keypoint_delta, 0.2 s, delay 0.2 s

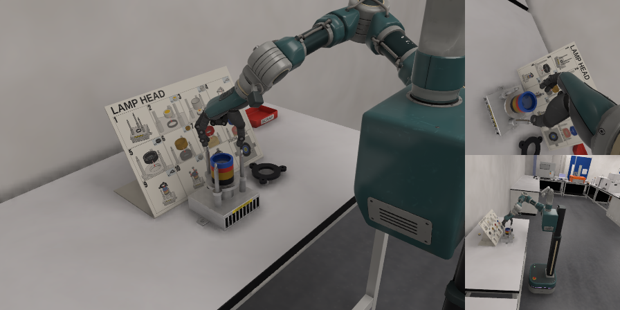R -40 449 889, -1 99 17, -99 -4 15, 65, tips 15 7 124, 23 87 126, 6 87 125, -10 40 66, -21 39 60. Base. Camera 643, -2 48 88, 100 4 0

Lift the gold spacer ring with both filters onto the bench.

R496560494502500501494498502t500500500i500500500m500500500r500500500l501500500 B500500500
